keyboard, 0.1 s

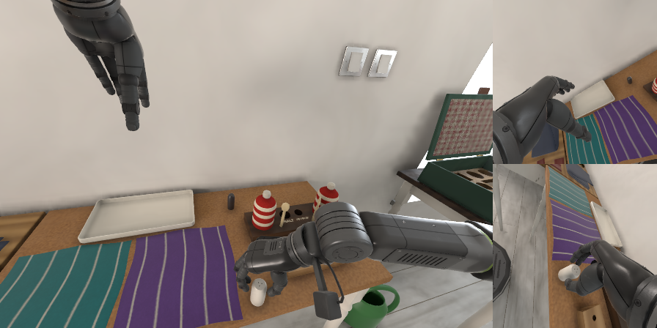R 55 428 223, -1 100 0, -96 -1 28, 37, tips 15 21 124, 24 72 125, 6 73 125, -10 40 66, -22 39 60. L -166 95 311, 0 100 0, 32 0 -95, 96, tips 15 12 123, 21 -106 124, 4 -106 125, -13 -107 122, -28 -104 102. Base. Head -19 19. Camera 479, 3 51 86, 100 -7 0

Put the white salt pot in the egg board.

R> x6 thumb 0 1 0 index 0 -1 0 middle 0 -1 0
